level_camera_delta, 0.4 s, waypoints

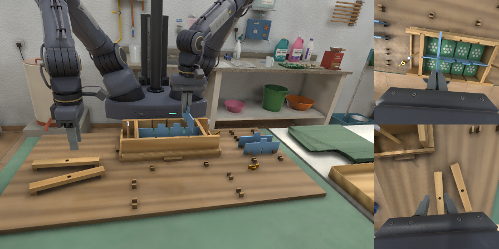R -294 358 578, 1 100 0, 22 0 -98, 36. L 18 305 758, 1 100 0, -96 1 -26, 3. Base. Camera 452, 3 43 90, 100 -7 0

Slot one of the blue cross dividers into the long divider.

R471530484500500501500 L492508503500505501497 B500500500
